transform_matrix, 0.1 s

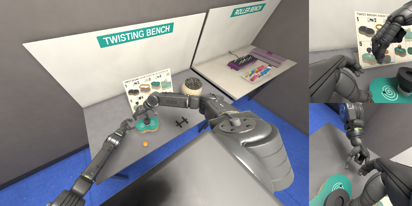R 479 -152 149, 0 -1 -100, 37 93 -1, 69, tips 12 -1 104, 20 80 105, 6 80 105, -8 34 55, -18 33 50. L 495 -81 92, 3 -70 -71, -99 6 -10, 41, tips 13 -12 105, 20 -66 106, 5 -66 105, -8 -34 55, -18 -33 50. Base. Head -31 52. Camera 118 -40 790, 52 -32 -79, -52 -85 0
right matrix: -0.931 0.366 0.000 0.479 0.366 0.931 -0.007 -0.152 -0.003 -0.007 -1.000 0.149; gripper: 0.069; thumb: 0.012 -0.001 0.104; index: 0.020 0.080 0.105; middle: 0.006 0.080 0.105; ring: -0.008 0.034 0.055; little: -0.018 0.033 0.050
left matrix: -0.116 -0.993 0.028 0.495 -0.710 0.063 -0.702 -0.081 0.695 -0.101 -0.712 0.092; gripper: 0.041; thumb: 0.013 -0.012 0.105; index: 0.020 -0.066 0.106; middle: 0.005 -0.066 0.105; ring: -0.008 -0.034 0.055; little: -0.018 -0.033 0.050
base: 0.000 0.000 0.000
head: -0.546 0.907

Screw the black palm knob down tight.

right matrix: -1.000 0.026 -0.006 0.462 0.026 1.000 -0.003 -0.177 0.006 -0.003 -1.000 0.145; thumb: 0.012 -0.002 0.104
left matrix: -0.245 -0.963 -0.111 0.479 -0.670 0.250 -0.699 -0.117 0.701 -0.097 -0.707 0.098; middle: 0.005 -0.066 0.106; little: -0.017 -0.033 0.049
head: -0.545 0.907
